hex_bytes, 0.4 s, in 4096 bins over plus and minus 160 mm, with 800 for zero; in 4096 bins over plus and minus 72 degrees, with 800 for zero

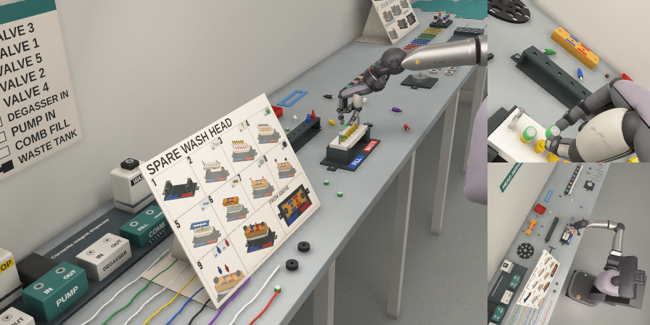R 250 603 1404, -16 96 -21, -86 -4 51, 3, tips 13 27 104, 13 49 106, 6 37 59, -8 34 52. Base. Camera 711, -2 45 89, 100 5 0

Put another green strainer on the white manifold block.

7F07FF8377FE800807FFF80C82D7FC8097E87FC7FA8008027F97FF7FE800800800
